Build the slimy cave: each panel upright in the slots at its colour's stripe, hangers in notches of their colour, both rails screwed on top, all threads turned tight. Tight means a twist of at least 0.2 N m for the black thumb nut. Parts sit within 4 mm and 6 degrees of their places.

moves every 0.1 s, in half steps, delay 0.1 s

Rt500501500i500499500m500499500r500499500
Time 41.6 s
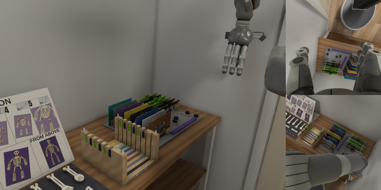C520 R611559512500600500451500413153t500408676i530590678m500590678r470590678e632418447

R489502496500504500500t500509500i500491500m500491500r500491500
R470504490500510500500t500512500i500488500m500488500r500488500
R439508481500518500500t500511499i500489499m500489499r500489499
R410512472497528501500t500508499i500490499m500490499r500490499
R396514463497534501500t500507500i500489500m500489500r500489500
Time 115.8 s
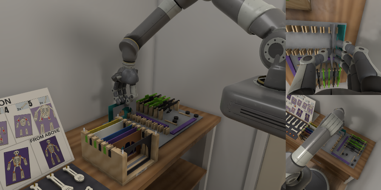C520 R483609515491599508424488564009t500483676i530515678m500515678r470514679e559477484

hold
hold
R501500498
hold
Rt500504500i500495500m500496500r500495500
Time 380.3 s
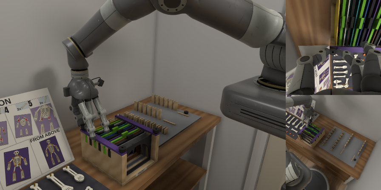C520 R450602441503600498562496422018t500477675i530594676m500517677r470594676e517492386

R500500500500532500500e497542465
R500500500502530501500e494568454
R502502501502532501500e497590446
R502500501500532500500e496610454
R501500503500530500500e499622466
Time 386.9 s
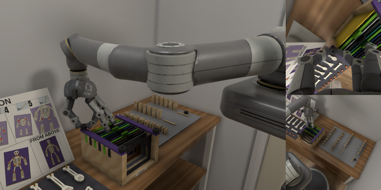C520 R449602441504600499596496473019t500477676i530603673m500519677r470595676e517534372

R503500503500608500500i500495502
R503500503500606500500e504540508
R503500503500606500500i500494503
R503500503500590500500i500495502
R504500501499568502500e505530504
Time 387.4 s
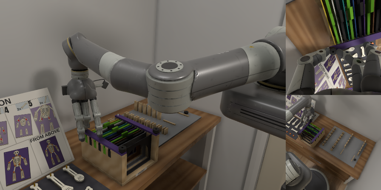C520 R449603441501600497529497404019t500477676i530597675m500519677r470595676e518544374

R504500501500542500500
hold
hold
Rt500510496m500486495
R504500501500494500500t500505498m500494498
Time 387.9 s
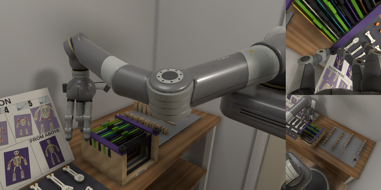C520 R449603441500600497504497400019t500477676i530594676m500519677r470595676e518547374

R504500501500490500500t500499500m500501500
R504498501498484499500t500498500m500502500
R504498501498464499500t500497500m500503500
R502500501500442500500t500496500m500503500
R500500500500418500500m500503500e497474495
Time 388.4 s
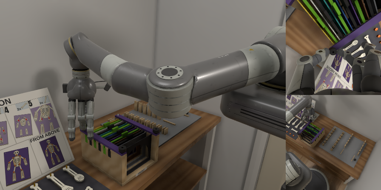C520 R450603442502600497531496405025t500474676i530594676m500522678r470595676e518543374

R500498500500400500500i500507497m500503500r500507497
R501500503500392500500i500516491r500516491
R500500500500390500500t500499500i500517491m500502500r500517491e499462491
R500498500500392500500i500516490r500516490
R500498500500392500500i500514490r500515489e501464492
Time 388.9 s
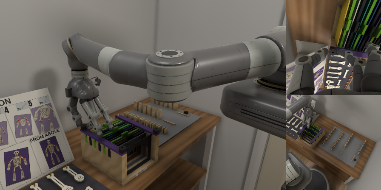C520 R450603442504600499597496476031t500472676i530611667m500526678r470612667e517532372

R500498500500392500500i500513490r500512491
R502500501500392500500e503468492
R500498500500392500500r500504496
R499500502500392500500i500502498r500502498
R502500501500394500500e504460495
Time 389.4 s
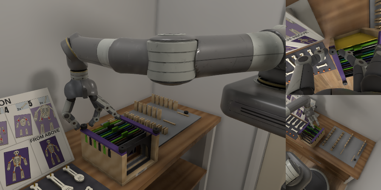C520 R450603442503600502570496571031t500472676i530624658m500526678r470623658e517522371

R502498501500398500500
R500498500500398500500e505464497
R499498502500398500500
R500500500500398500500
R500498500500398500500e503454509
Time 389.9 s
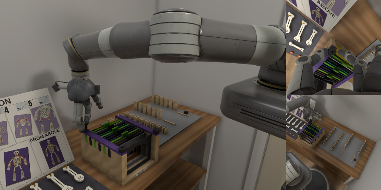C520 R449603442500600503479497598031t500472676i530624657m500526678r470625657e518510372

R500498500500412500500
R500500500500432500500
R500500500500460500500
R502500501500486500500
hold
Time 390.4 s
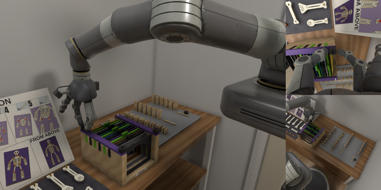C520 R449602442498600503432497574031t500472676i530624657m500526678r470625657e518503374

hold
Rt500501500m500499500
Rt500505500m500496500
R500498500502504501500
R500498500502506501500t500505500m500496500
R500500500500506500500t500499500m500496500e503508492
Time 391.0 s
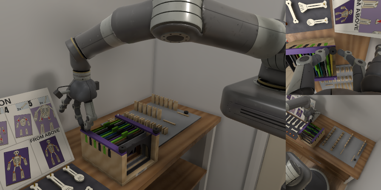C520 R450602442498600503435496576024t500475676i530624657m500522678r470625657e518503374

R500500500499508502500t500499500m500496500e499510496
R500500500500514500500t500501500m500499500
R500500500500524500500t500506498i500498502m500496498r500498502
R500500500500540500500t500509497i500494505m500491496r500493506
R500500500500558500500t500511496i500493506m500487495
